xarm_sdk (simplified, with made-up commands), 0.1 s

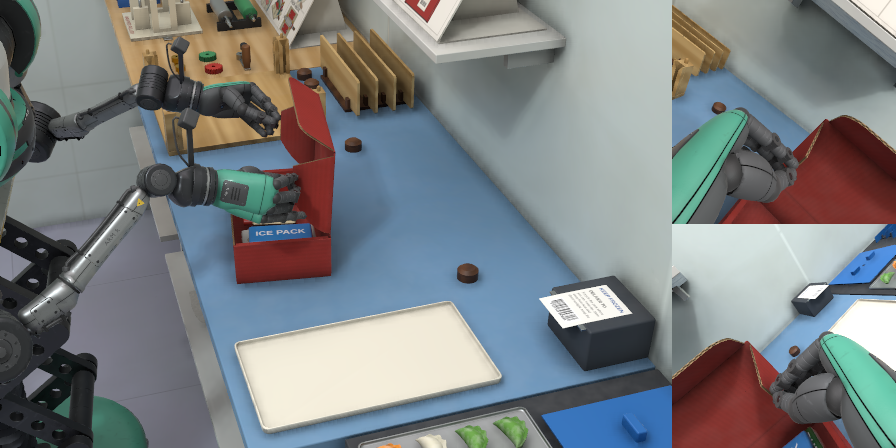R 536 -109 186, 67 67 -33, 70 -71 -3, 0, tips 13 42 124, 21 49 125, 4 50 125, -12 50 121, -28 90 109. L 534 117 186, 67 -66 -34, -69 -72 2, 0, tips 14 -41 124, 21 -50 126, 4 -49 125, -13 -47 122, -28 -49 109. Base. Camera 389 -1490 975, 13 84 -53, 99 -16 -1
right.set_servo_cartesian([536.2, -109.5, 185.8, -175.1, -70.4, 39.8])
right.set_gripper_position(0)
right.move_thumb(13.2, 42.5, 123.7)
right.move_index(21.0, 49.4, 125.3)
right.move_middle(4.0, 49.8, 125.2)
right.move_ring(-12.3, 50.0, 121.3)
right.move_little(-27.8, 90.3, 108.9)
left.set_servo_cartesian([534.2, 117.2, 186.1, 176.3, -70.3, -40.4])
left.set_gripper_position(0)
left.move_thumb(14.5, -40.7, 123.7)
left.move_index(21.4, -50.4, 125.5)
left.move_middle(4.2, -49.3, 124.8)
left.move_ring(-12.6, -46.8, 121.7)
left.move_little(-27.6, -48.9, 109.5)
base.move(0.0, 0.0, 0.0)

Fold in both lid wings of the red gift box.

right.set_servo_cartesian([536.5, -121.9, 186.0, -173.6, -70.5, 44.4])
right.set_gripper_position(5)
right.move_thumb(16.1, 48.4, 121.6)
right.move_index(20.9, 42.5, 123.0)
right.move_middle(4.0, 46.5, 124.1)
right.move_ring(-12.3, 47.0, 121.2)
right.move_little(-27.4, 90.3, 109.0)
left.set_servo_cartesian([534.1, 129.1, 185.5, 176.1, -70.5, -46.1])
left.move_thumb(15.6, -43.4, 123.1)
left.move_index(20.9, -47.6, 124.5)
left.move_middle(4.3, -48.9, 124.4)
